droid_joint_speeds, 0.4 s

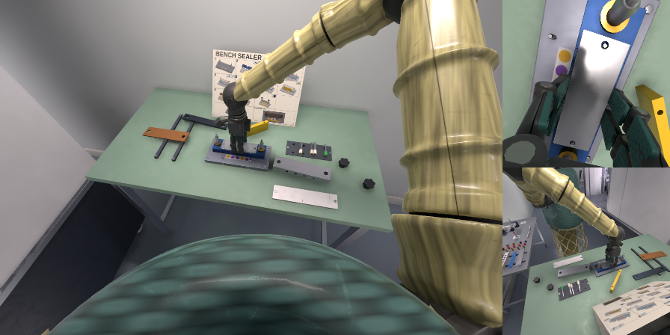R joints 116 12 41 101 -65 -47 -9, 711 14 59, 0 0 -100, 97 -24 0, 52. Torso joints 716. Base. Head -3 54. Camera 123 -4 695, 59 -3 -81, -5 -100 0

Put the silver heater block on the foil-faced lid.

[0.01, 0.00, 0.00, 0.00, 0.00, 0.00, 0.00, 0.43, 0.000, 0.000, 0.000, 0.000, 0.00, 0.00]
